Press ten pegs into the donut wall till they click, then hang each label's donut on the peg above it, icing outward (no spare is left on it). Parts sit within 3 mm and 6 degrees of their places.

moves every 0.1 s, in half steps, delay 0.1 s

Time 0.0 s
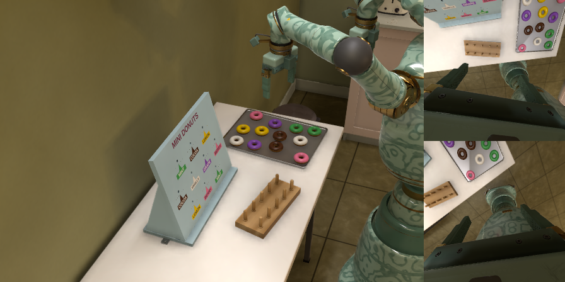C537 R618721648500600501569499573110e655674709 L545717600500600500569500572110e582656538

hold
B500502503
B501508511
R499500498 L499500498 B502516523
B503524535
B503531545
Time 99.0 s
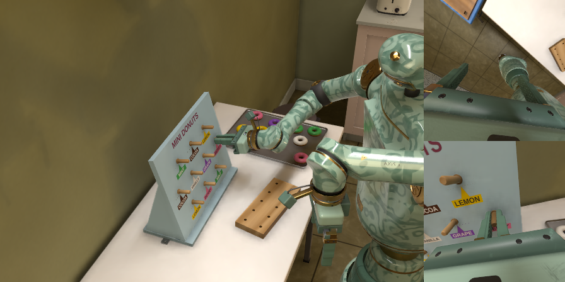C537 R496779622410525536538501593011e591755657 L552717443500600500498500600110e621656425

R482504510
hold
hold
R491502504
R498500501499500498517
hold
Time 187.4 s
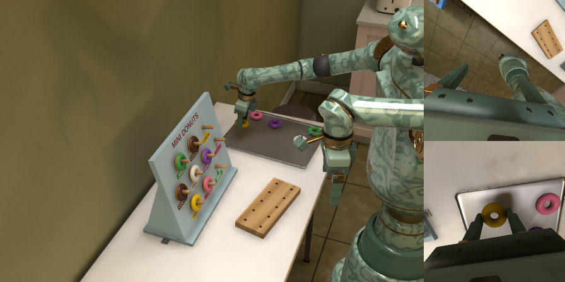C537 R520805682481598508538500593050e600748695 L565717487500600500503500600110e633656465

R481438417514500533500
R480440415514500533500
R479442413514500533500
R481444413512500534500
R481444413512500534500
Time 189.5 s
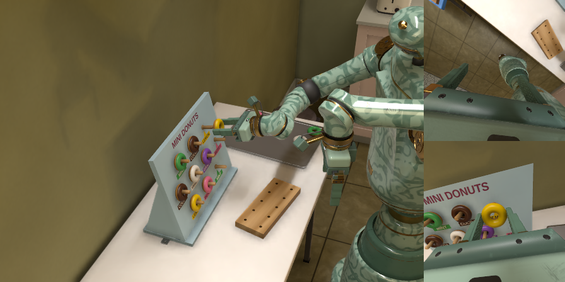C537 R498756609411527536538500593050e577751654 L565717487500600500503500600110e634656465

hold
R493500503
R483502507498500501500
R473506513
R466510516
R466510516
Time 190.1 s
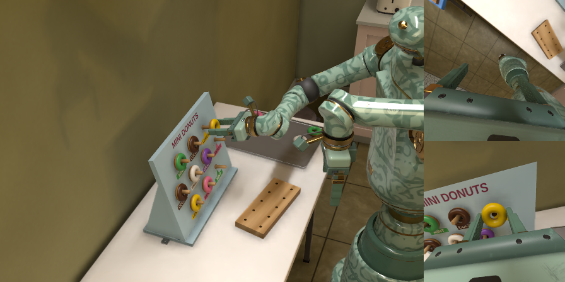C537 R492758611411527536538501593050e576749654 L565717487500600500503500600110e634656465

R469510513e490480502
R474508511
R482506510
R492502506
hold
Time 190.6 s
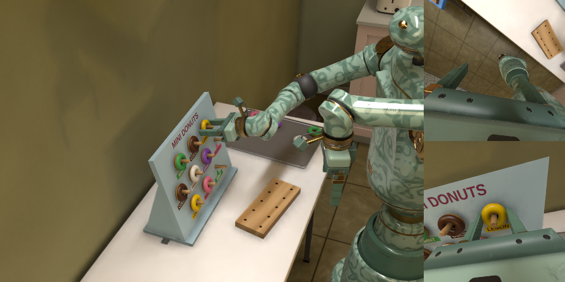C537 R486760613411527536538501593050e575746654 L565717487500600500503500600110e633655465

hold
hold
R500500500500500500516
hold
hold
hold
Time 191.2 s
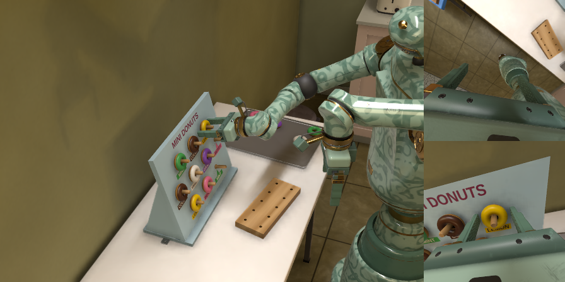C537 R486760613411527536538501593066e575746654 L565717487500600500503500600110e633655465

R511496495499500498500
R528492488500498496500
R552492485498496490500
R582496488497496482500e520532518
R599506504496494476500e532540530
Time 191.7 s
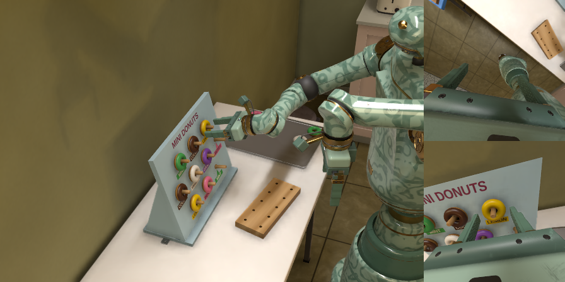C537 R497759611412534533535500594066e577750657 L565717487500600500503500600110e633656465

R600520528497492471500e544546544
R596534549496492469500e552544556
R590542560496492469500e557538563
R584544567495492467500e561528568
R581546570495492467500e562518572
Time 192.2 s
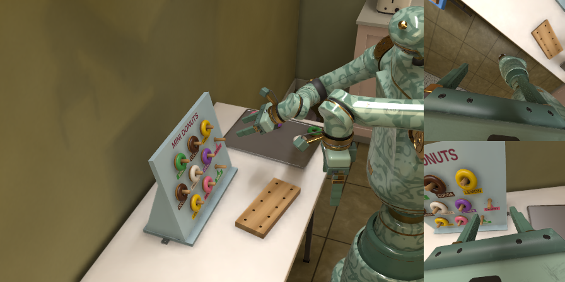C537 R522768623423559524526495596066e591760672 L565717487500600500503500600110e634656465

R582548572496492469500e564508575
R582548572496494469500e565496579
R582548572495494467500
R582546572495492467500
R582546572495492467500
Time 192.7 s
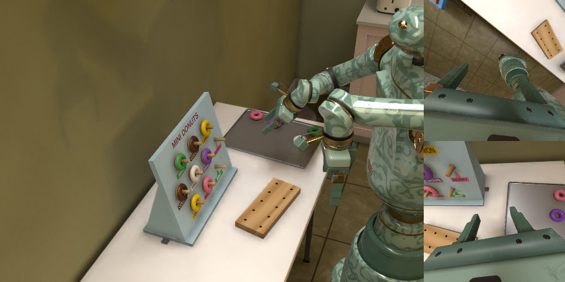C537 R543780642441579516517493598066e610758694 L565717487500600500503500600110e633656465

R583548574493492468500
R582546572493492468500
R582546572495492467500
R582544572496492469500
R582544572496492469500
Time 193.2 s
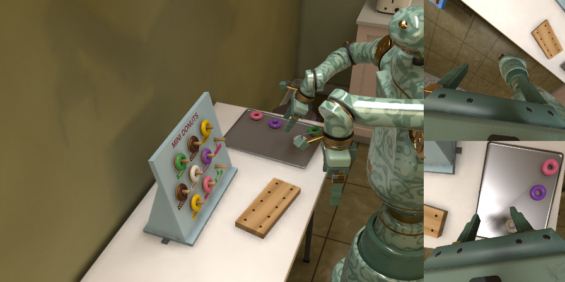C537 R566793661465593507507495600066e631739713 L565717487500600500503500600110e633656465

R581544570496492469500
R581546570494492470500
R579548569495494472500
R576548568495494472500
R565544557496494476500
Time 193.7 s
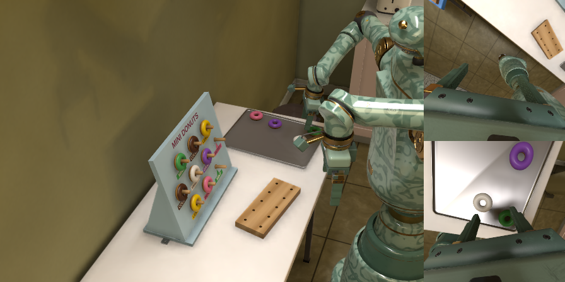C537 R587806680491600501498499600066e640714720 L565717487500600500503500600110e633656465

R544536538498494484500
R526524520498496490500
hold
R503502501
hold
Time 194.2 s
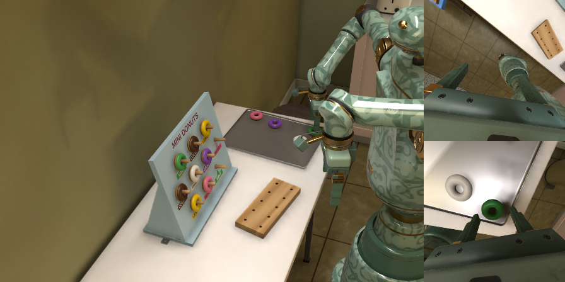C537 R594811686500600500495500600066e640712720 L565717487500600500503500600110e634655465

hold
R501506497
R501516493
R503530492
R502538495
R501534497
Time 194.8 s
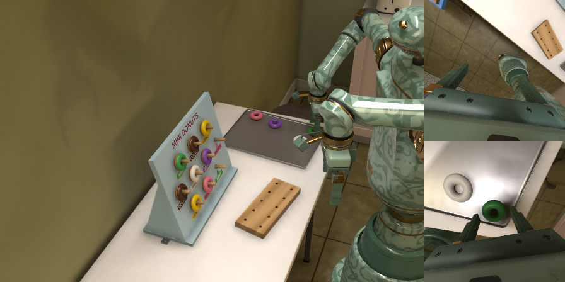C537 R594816684500600500495500600066e640718720 L565717487500600500503500600110e633655465

R502524499502500499500
R502512499
hold
hold
R500498500500500500490
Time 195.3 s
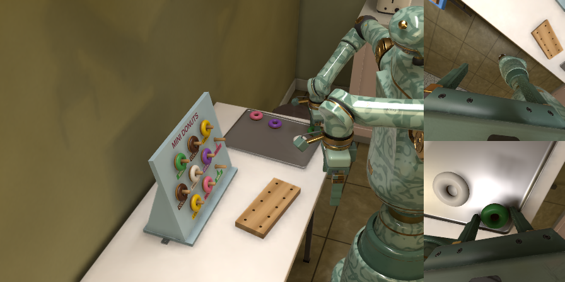C537 R594821684500600500495500600066e640722719 L565717487500600500503500600110e634655465

hold
hold
hold
R500500500500502500497
hold
hold
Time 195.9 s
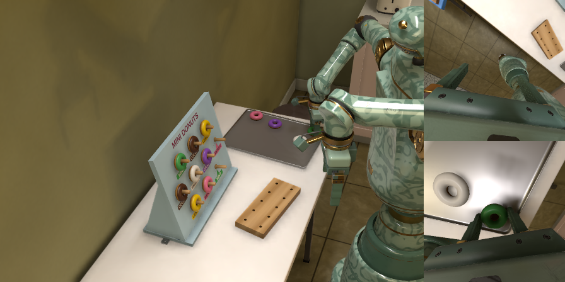C537 R594820684500600500496500600053e640722719 L565717487500600500503500600110e633655465

hold
R502500499500500500497
hold
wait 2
R498482501500500504500
R491464495500502511500
